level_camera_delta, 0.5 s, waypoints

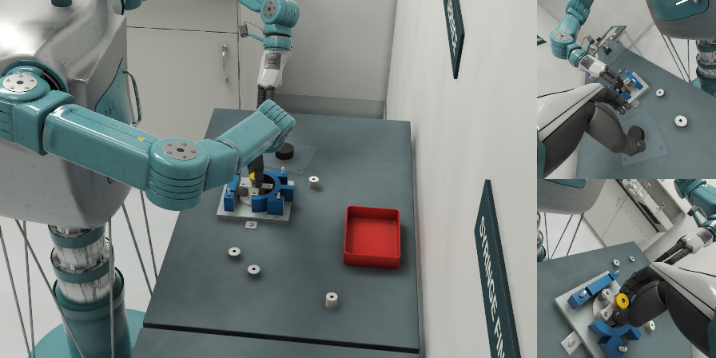R -22 988 1309, 0 100 -2, -15 2 99, 30, tips 15 25 124, 24 70 125, 6 69 126. L 1 951 1508, 0 100 0, 12 0 99, 63, tips 15 -8 124, 24 -86 126, 7 -86 125. Base. Camera 1062, 0 61 80, 100 0 0

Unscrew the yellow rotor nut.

R498500501502578500501t500499500i500500500m501500499 L500500500500500500499t500500500i500500500m500500500 B501500500
